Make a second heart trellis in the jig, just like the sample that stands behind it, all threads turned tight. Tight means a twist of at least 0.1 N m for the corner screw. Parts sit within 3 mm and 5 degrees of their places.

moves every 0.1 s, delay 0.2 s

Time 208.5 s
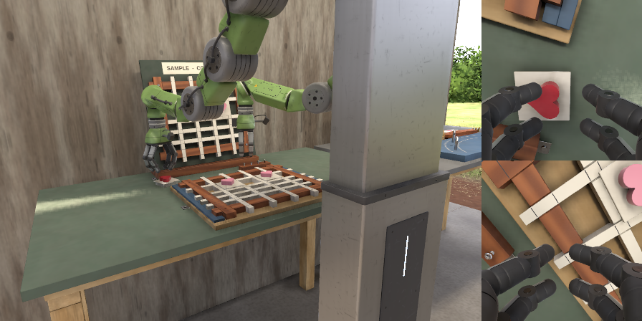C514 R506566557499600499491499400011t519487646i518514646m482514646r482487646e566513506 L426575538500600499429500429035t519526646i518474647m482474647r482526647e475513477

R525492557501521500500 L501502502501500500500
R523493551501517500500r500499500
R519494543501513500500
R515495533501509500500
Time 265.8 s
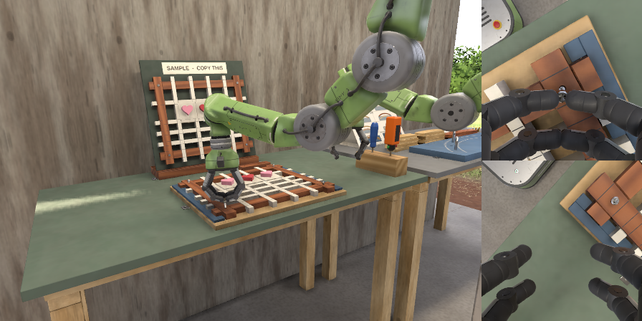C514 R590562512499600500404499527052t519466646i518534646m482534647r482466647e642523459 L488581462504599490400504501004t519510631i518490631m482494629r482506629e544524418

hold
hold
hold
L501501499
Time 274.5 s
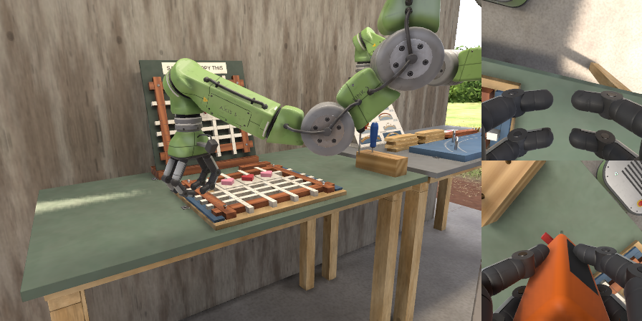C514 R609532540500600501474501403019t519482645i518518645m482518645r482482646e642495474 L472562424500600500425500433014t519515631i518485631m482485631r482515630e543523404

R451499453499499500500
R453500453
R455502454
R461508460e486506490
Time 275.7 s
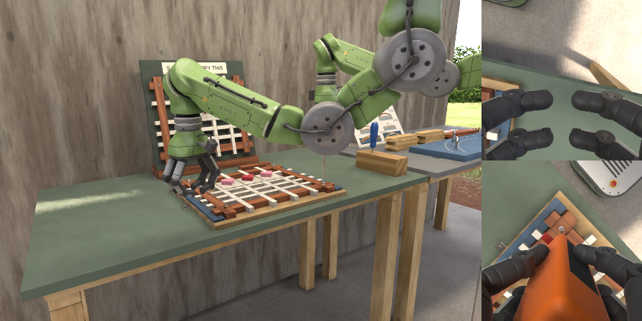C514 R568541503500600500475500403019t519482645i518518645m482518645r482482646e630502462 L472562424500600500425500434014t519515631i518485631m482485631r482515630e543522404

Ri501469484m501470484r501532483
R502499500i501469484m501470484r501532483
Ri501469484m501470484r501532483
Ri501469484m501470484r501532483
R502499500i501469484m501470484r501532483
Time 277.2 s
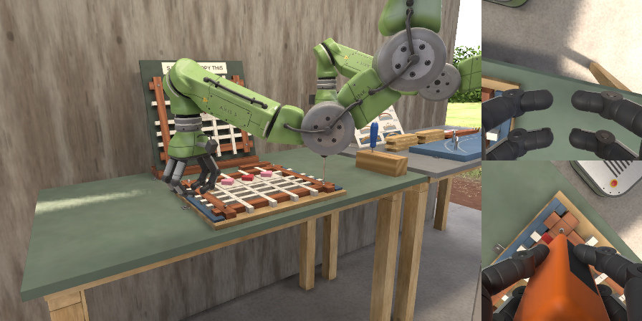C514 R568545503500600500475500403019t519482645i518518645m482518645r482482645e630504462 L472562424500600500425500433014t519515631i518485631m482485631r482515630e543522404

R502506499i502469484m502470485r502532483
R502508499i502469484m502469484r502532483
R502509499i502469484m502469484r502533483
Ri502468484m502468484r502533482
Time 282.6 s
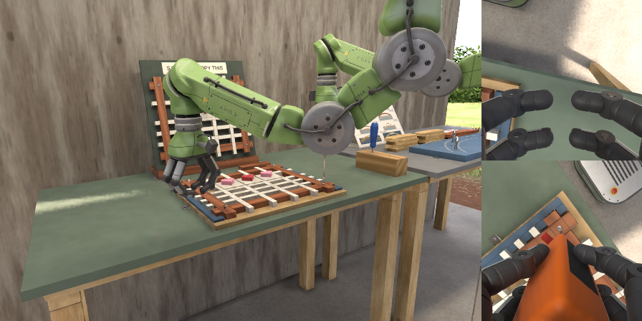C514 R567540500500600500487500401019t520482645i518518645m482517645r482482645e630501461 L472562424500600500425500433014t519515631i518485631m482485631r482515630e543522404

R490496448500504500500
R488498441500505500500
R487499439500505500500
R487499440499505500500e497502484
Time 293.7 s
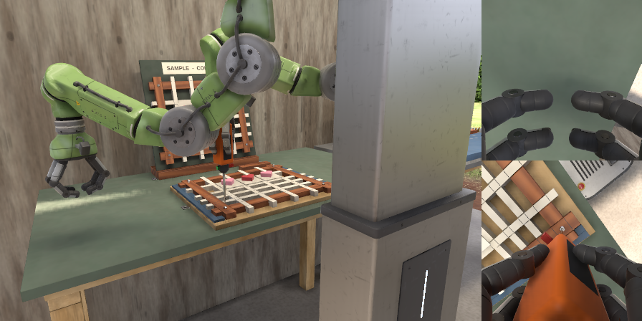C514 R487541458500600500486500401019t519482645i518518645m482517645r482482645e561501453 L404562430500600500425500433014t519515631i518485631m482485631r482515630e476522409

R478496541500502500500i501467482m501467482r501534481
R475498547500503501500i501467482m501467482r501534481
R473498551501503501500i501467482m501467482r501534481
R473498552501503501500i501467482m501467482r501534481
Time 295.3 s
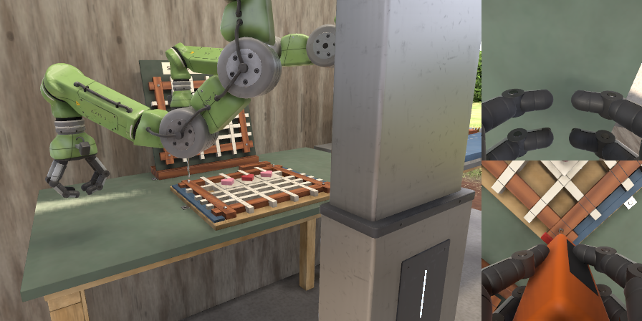C514 R453542520500600500476500403019t519482645i518518645m482517645r482482645e522480485 L404562430500600500425500433014t519515631i518485631m482485631r482515630e476523409

R502499499i501467482m501467482r501534481
R502501499i501467482m501467482r501534481
R502503499i501467482m501467482r501534481
R502504499i501467482m501467482r501534481
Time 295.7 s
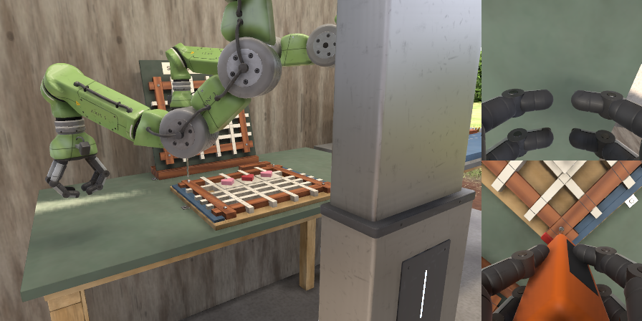C514 R452542520500600500476500403019t519482645i518518645m482517645r482482645e522481485 L404562430500600500425500433014t519515631i518485631m482485631r482515630e476523409

R502503499i501467482m501467482r501534481
R502502499i501467482m501467482r501534481
R502502499i501467482m501467482r501534481
R502503500i501467482m501467482r501534481
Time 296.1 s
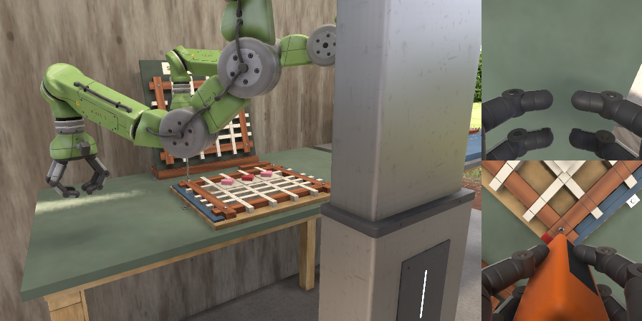C514 R452544520500600500476500403019t519482645i518518645m482517645r482482645e522481485 L404562430500600500425500433014t519515631i518485631m482485631r482515630e476523409

R502505499i501467482m501467482r501534481
R503507499i501467482m501467482r501534481
R503509499i501467482m501467482r501534481
Ri501467482m501467482r501534481
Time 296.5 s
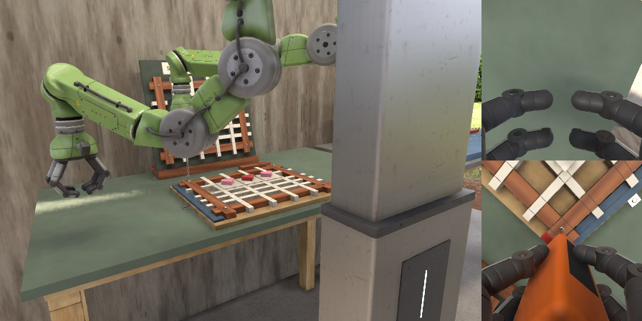C514 R452545520499600501476500403019t519482645i518518645m482517645r482482645e522481485 L405562429500600500425500433014t519515631i518485631m482485631r482515630e476523409

R503509500i501467483m501468483r501534482
Ri501467483m501468483r501534482
Ri501467483m501468483r501534482
R503509499i501467483m501468483r501534482
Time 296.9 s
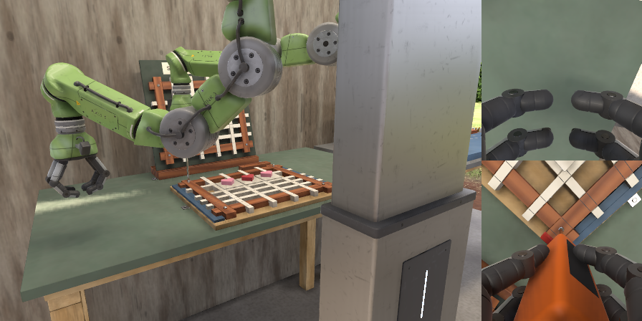C514 R452545520499600501476500403019t519482645i518518645m482517645r482482645e521481485 L405562429500600500425500433014t519515631i518485631m482485631r482515630e475523410

Ri501467483m501468483r501534482
Ri501467483m501468483r501534482
Ri501467483m501468483r501534482
R504509499i501467483m501468483r501534482
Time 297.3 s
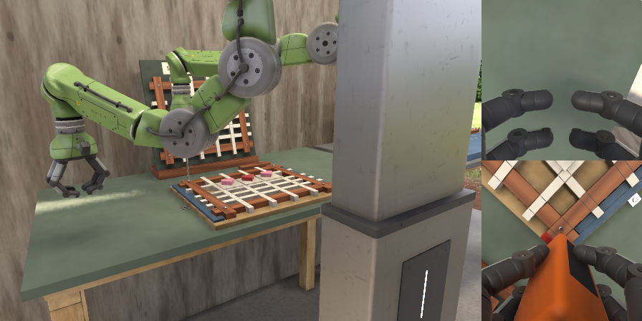C514 R452545520499600501476500403019t519482645i518518645m482517645r482482645e521481485 L405562429500600500425500433014t519515631i518485631m482485631r482515630e475523410

Ri501467483m501468483r501534482
Ri501467483m501468483r501534482
Ri501467483m501468483r501534482
Ri501467483m501468483r501534482
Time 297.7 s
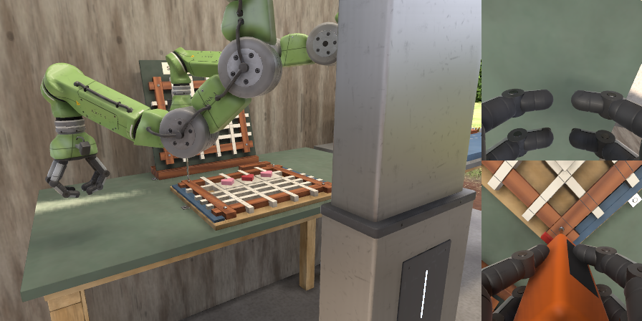C514 R452545520499600501476500403019t519482645i518518645m482517645r482482645e521481485 L405562429500600500425500433014t519515631i518485631m482485631r482515630e475523409

R503509499i501467483m501468483r501534482
Ri501467483m501468483r501534482
Ri501467483m501468483r501534482
Ri501467483m501468483r501534482
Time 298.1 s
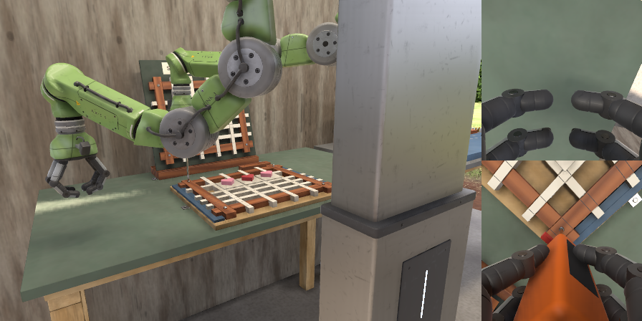C514 R452545520499600501476500403019t519482645i518518645m482517645r482482645e521481485 L405562429500600500425500433014t519515631i518485631m482485631r482515630e475523409

Ri501467483m501468483r501534482
Ri501467483m501468483r501534482
R503508499i501467483m501468483r501534482
Ri501467483m501468483r501534482
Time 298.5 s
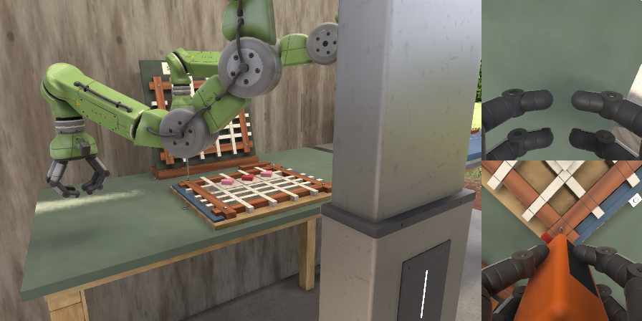C514 R452546520499600501476500403019t519482645i518518645m482517645r482482645e521481485 L405562429500600500425500433014t519515631i518485631m482485631r482515630e475523409

Ri501467483m501468483r501534482
Ri501467483m501468483r501534482
R503508499i501467482m501468482r501534481
Ri501467482m501468482r501534481
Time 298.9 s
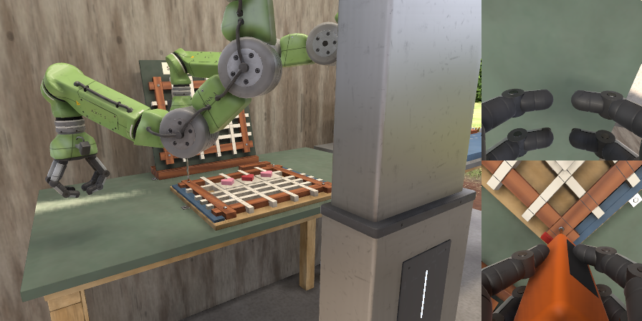C514 R452546520499600501476500403019t519482645i518518645m482517645r482482645e521481485 L405562429500600500425500433014t519515631i518485631m482485631r482515630e475523410

Ri501467482m501467482r501534481
Ri501467482m501468483r501534481
Ri501467482m501468483r501534481
Ri501467482m501468483r501534481
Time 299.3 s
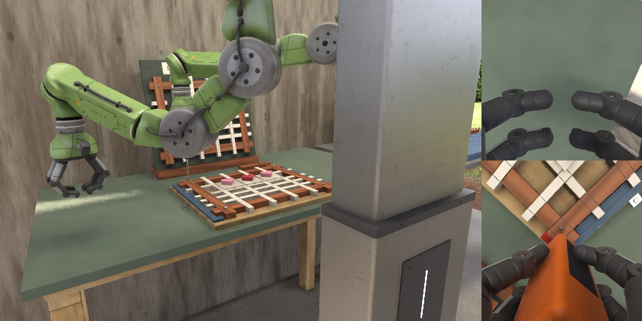C514 R452546520499600501476500403019t519482645i518518645m482517645r482482645e521481485 L405562429500600500425500433014t519515631i518485631m482485631r482515630e476523409

R503508499i501467482m501468483r501534481
Ri501467482m501468483r501534481
Ri501468483m501468483r501534481
Ri501468483m501468483r501535481
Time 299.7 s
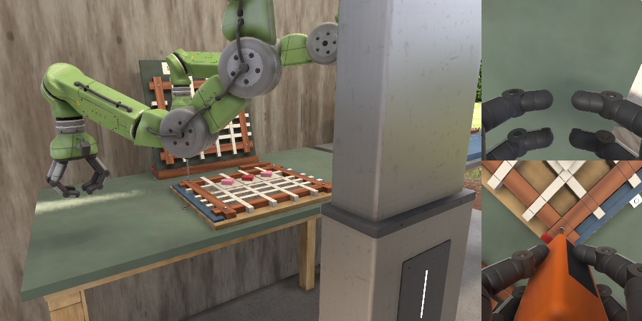C514 R452546521499600501477500403019t519482645i518517645m482517645r482482645e521481485 L405562429500600500425500433014t519515631i518485631m482485631r482515630e475523410

Ri501468483m501468483r501534481
Ri501468483m501467483r501534481
R502507498i501468483m501467483r501534481
R503504498i501468483m501468483r501534481
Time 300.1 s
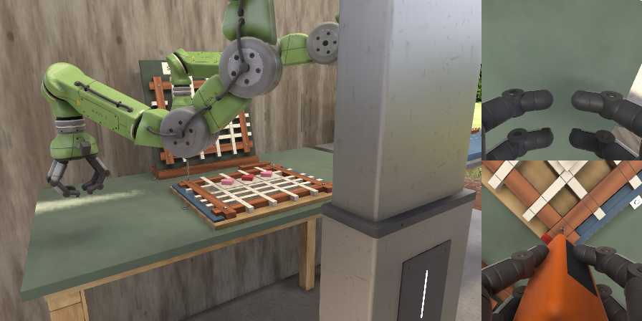C514 R452546521499600501478500403019t519482645i518517645m482518645r482482645e521481485 L405562429500600500425500433014t519515631i518485631m482485631r482515630e475523410

R503501498i501468483m501468483r501534481
R503500498500499501500i501468483m501467483r501534481 L501499500
R503499498500495501500i501467483m501467483r501534481
R503498499500494501500i501467482m501468483r501534481
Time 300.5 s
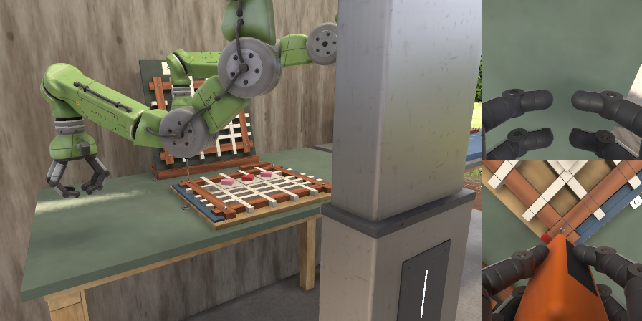C514 R452546521500600501477500403019t519482645i518517645m482518645r482482645e521482485 L404562430500600500425500433014t519515631i518485631m482485631r482515630e475523409

R503497499500494500500i501467482m501468483r501534481
R502496500500496500500i501467482m501468483r501534481
R501494500i501467482m501468483r501534481
R502492499i501467482m501468483r501534481
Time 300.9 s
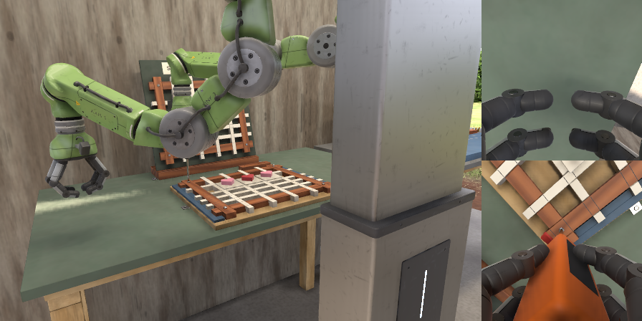C514 R453546520500600500487500401019t519482645i518518645m482517645r482482645e522482485 L404562430500600500425500433014t519515631i518485631m482485631r482515630e476523409

R503492499i501467482m501468483r501534481
R503494499i501467482m501468483r501534481
Ri501467482m501468483r501534481
Ri501467482m501468483r501534481
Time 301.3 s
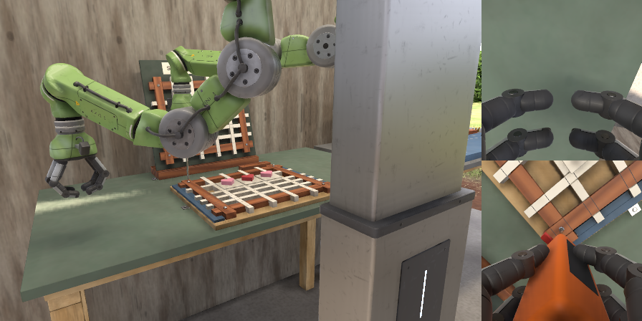C514 R452544520499600500487500401019t519482645i518518645m482517645r482482645e522481485 L404562430500600500425500433014t519515631i518485631m482485631r482515630e476523409

Ri501467482m501468483r501534481
Ri501467482m501468483r501534481
R502495499i501467482m501468483r501534481
R503492500i501467482m501468483r501534481
R509489503i501467482m501468483r501534481
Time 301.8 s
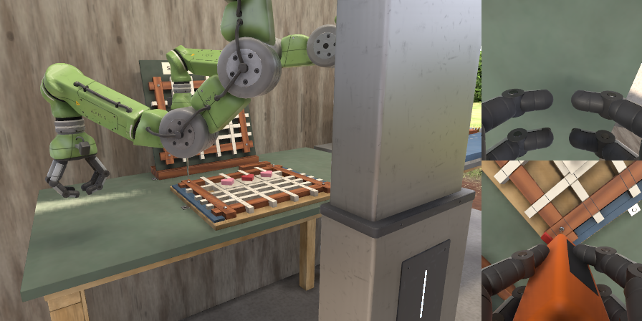C514 R453544520499600500487500401019t519482645i518518645m482517645r482482645e522481485 L404562430500600500425500433014t519515631i518485631m482485631r482515630e476523409

R517488507i501467482m501468483r501534481
R528490513500501500500i501467482m501468483r501534481
R538493519i501467482m501468483r501534481
R548496525500502500500i501467482m502468483r501534481
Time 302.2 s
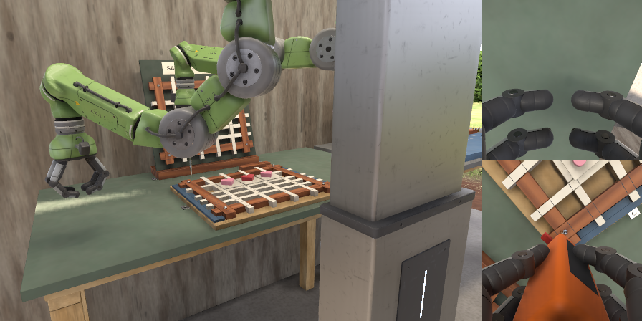C514 R458539524499600500487500401019t519482645i518518645m482517645r482482645e527482485 L404562430500600500425500433014t519515631i518485631m482485631r482515630e476523409

R554498528500503500500i501467482m502468483r501534481e533510508
R557499530500503500500i501467482m502468483r501534481e533508508
R558499531499503499500i502467482m502468483r501534481e532506509
R558500531499503499500i502467482m502468483r502534481
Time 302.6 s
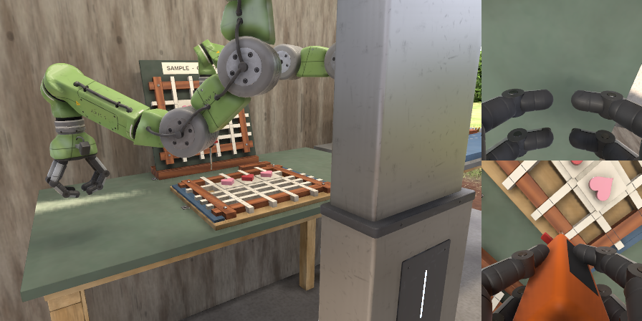C514 R476539533498600501484500401019t519482645i518518645m482517645r482482645e537487487 L404562430500600500425500433014t519515631i518485631m482485631r482515630e476522409

R558500531500503499500i502467482m502468483r502534481
R559500531500503499500i502467482m502468483r502534481
R559499532500503499500i502467482m502468483r502534481
R557499531500503499500i502467482m502468483r502534481
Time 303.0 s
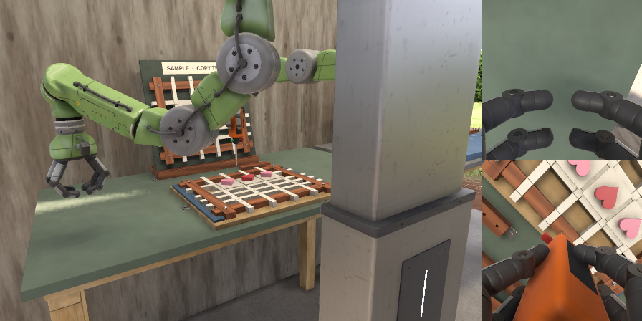C514 R499539546498600500480500402019t519482645i518518645m482517645r482482645e550490490 L404562430500600500425500433014t519515631i518485631m482485631r482515630e476522409

R555499530500503499500i502467482m502468483r502534481
R549501526i502467482m502468483r502534481
R542503522500501500500i502467482m502468483r502534481
R532507516i502467482m502468483r502534481
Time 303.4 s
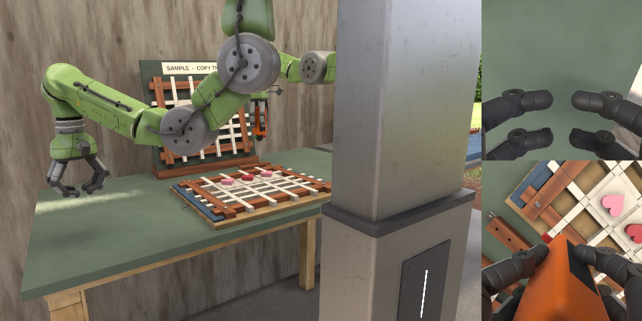C514 R521539559499600500476500403019t519482645i518518645m482517645r482482645e561491493 L404562430500600500425500433014t519515631i518485631m482485631r482515630e476522409

R522508510i502467482m502468483r502534481
R511505504i502467482m502468483r502534481
R504500501i502467482m502468483r502534481
Ri502467482m502468483r502534481
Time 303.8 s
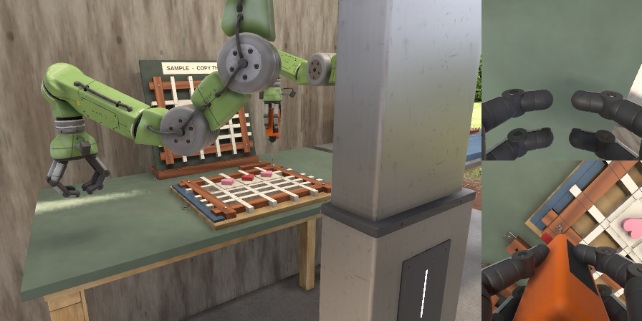C514 R533542565499600500475499403019t519482645i518518645m482517645r482482645e567492496 L405562430500600500425500433014t519515631i518485631m482485631r482515630e476522409

Ri502467482m502468483r502534481
Ri502467482m502468483r502534481
Ri502467482m502468483r502534481
R501500499501501499500i502467482m502468483r502534481
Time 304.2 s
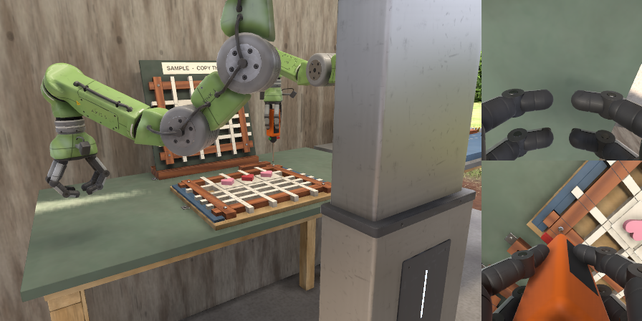C514 R533542565499600500475500403019t519482645i518518645m482517645r482482645e567493496 L404562430500600500425500433014t519515631i518485631m482485631r482515630e476522409

R501502499i502467482m502468483r502534481
R501503499i502467482m502468483r502534481
R501503500i502467482m502468483r502534481
R501502500i502467482m502468483r502534481
R501502499i502467482m502468483r502534481
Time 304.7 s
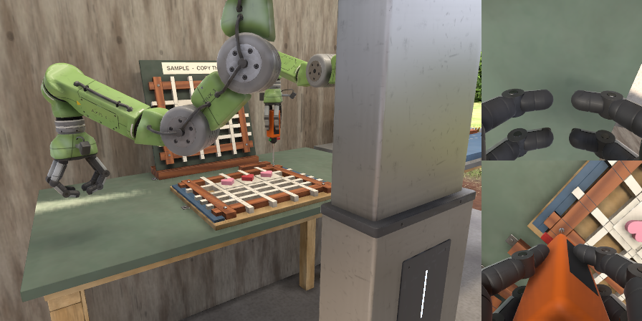C514 R533544565500600501474501403019t519482645i518518645m482517645r482482645e567493496 L404562430500600500425500433014t519515631i518485631m482485631r482515630e476522409

R501503499i502467482m502468483r502534481
R502504499i502467482m502468483r502534481
R502506499i502467482m502468483r502534481
R502508499i502467482m502468483r502534481
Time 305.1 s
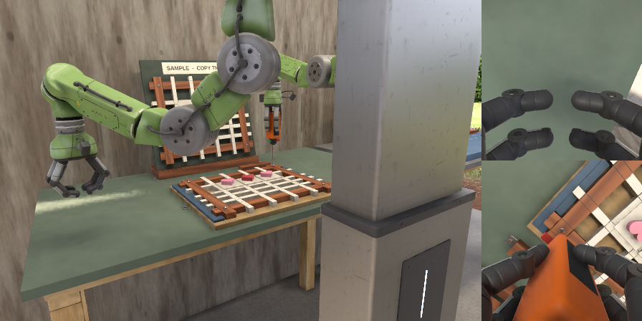C514 R533545565500600501474501403019t519482645i518518645m482517645r482482645e567494496 L404562430500600500425500433014t519515631i518485631m482485631r482515630e476522409

R501509499i502467482m502468483r502534481
Ri502467482m502468483r502534481
R502509499i502467482m502468483r502534481
Ri502467482m502468483r502535481
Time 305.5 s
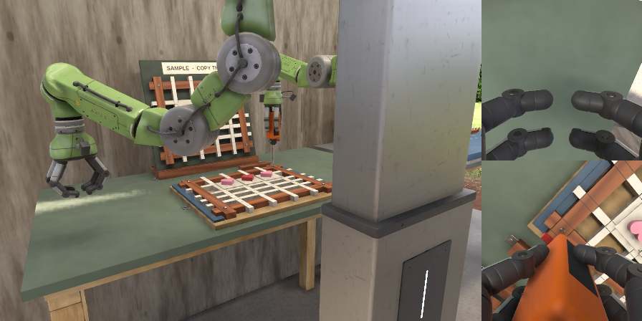C514 R533545565500600501474501403019t519482645i518518645m482517645r482482645e567494496 L404562429500600500425500433014t519515631i518485631m482485631r482515630e476522409

Ri502467482m502468483r502535481
Ri502467482m502468483r502535481
Ri502467482m502468483r502534481
Ri502467482m502468483r502534481
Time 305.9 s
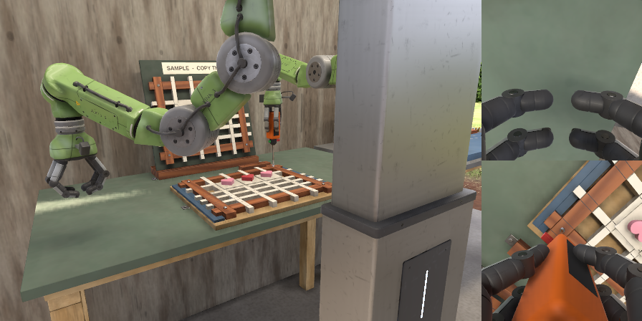C514 R533545565500600501474501403019t519482645i518518645m482517645r482482645e567494496 L404562429500600500425500433014t519515631i518485631m482485631r482515630e476522409

R502509499i502467482m502468483r502535481
Ri502467482m502468483r502535481
Ri502467483m502468484r502535481
Ri502467483m502468484r502535481
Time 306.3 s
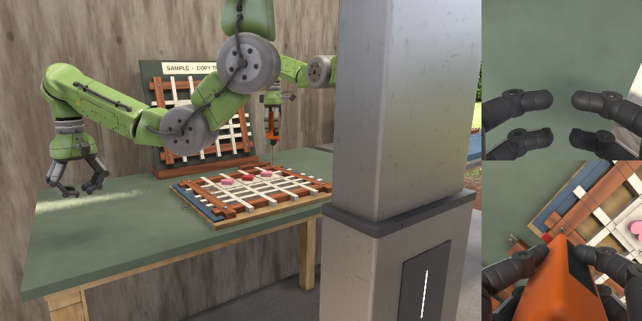C514 R533545566500600501474501403019t519482645i518518645m482517645r482482645e567494496 L404562429500600500425500433014t519515631i518485631m482485631r482515630e476522409

Rt498522489i502467482m502468483r502535481
Ri502467482m502468483r502535481
R502508498i502467482m502468483r502535481
Ri502467482m502468483r502534481
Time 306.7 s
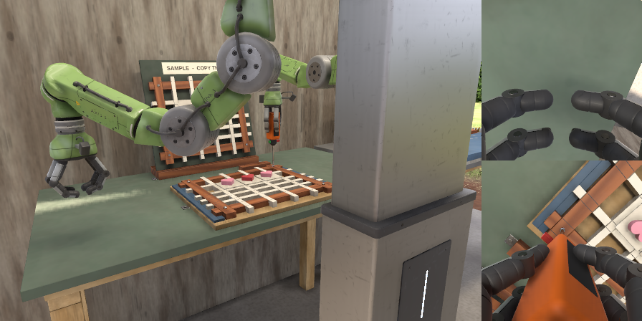C514 R533546566500600501474501403019t519482645i518518645m482517645r482482645e567495497 L404562429500600500425500433014t519515631i518485631m482485631r482515630e476522409

Ri502467482m502468483r502534481
R502508499i502467482m502468483r502534481
Ri502467482m502468483r502534481
Ri502467482m502468483r502535481
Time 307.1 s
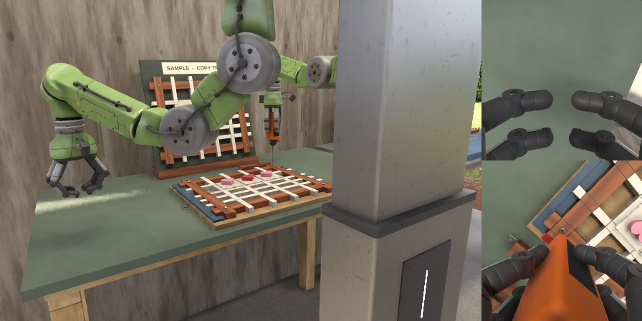C514 R533546565500600501474501403019t519482645i518518645m482517645r482482645e567495496 L404562429500600500425500433014t519515631i518485631m482485631r482515630e476522409

Ri502467482m502468483r502535481
Ri502467482m502468483r502534481
Ri502467482m502468483r502534481
R502508498i502467483m502468484r502535481
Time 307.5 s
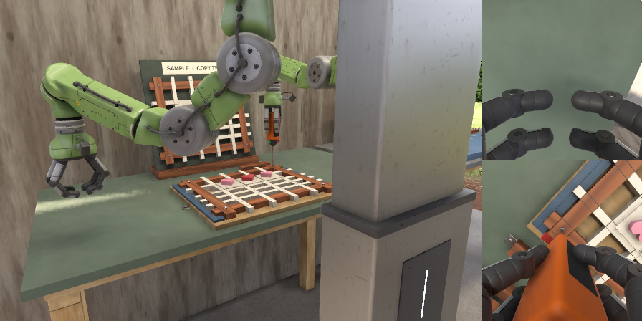C514 R533546566500600501474501403019t519482645i518518645m482517645r482482645e567495496 L404562429500600500425500433014t519515631i518485631m482485631r482515630e476522409

Ri502467483m502468484r502535481
Ri502467483m502468483r502535481
Ri502467483m502468483r502534481
Ri502467483m502468483r501534481
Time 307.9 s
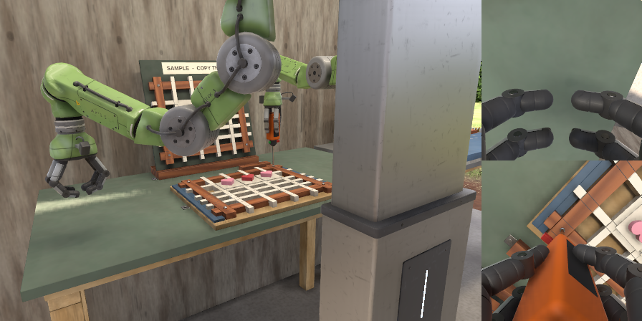C514 R533546565500600501475501403019t519482645i518517645m482518645r482482645e567495496 L404562429500600500425500433014t519515631i518485631m482485631r482515630e476522409

Ri501468483m502468483r501534481
Ri501468483m501468483r501535481
Ri501468483m501468483r501534481
R502509498t500523489i501468483m501468483r501534481
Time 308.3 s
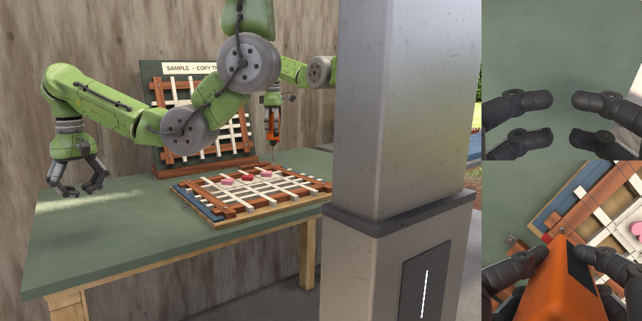C514 R533546566500600501475501403019t518482645i518517645m482518645r482482645e566495496 L404562429500600500425500433014t519515631i518485631m482485631r482515630e476522409

Ri501468483m501468484r501534481
Ri501468483m501468483r501534481
Rt499523489i501468483m501468483r501535481
R502506498i501468483m501468484r501535481
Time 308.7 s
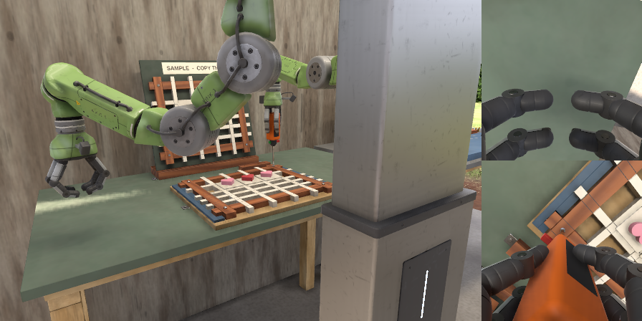C514 R533546566500600501476501403019t519482645i518517645m482518645r482482645e567495496 L405562429500600500425500433014t519515631i518485631m482485631r482515630e476522409

R502503498i501468483m501468484r501535481
R502500499499500500500i501468483m501468484r501535481
R502499498500496500500i501468483m501468483r501534481
R502499498500494500500i501467483m501468483r501534481
R502498498500493500500i501467483m501468484r501534481
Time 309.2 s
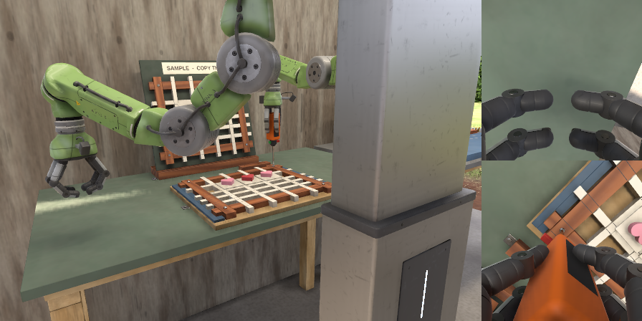C514 R533546566500600501477501403019t519482645i518518645m482518645r482482645e567495496 L404562430500600500425500433014t519515631i518485631m482485631r482515630e476522409

R502497499500495500500i501467482m501468483r501535481
R501495500
R501493500
R501492499
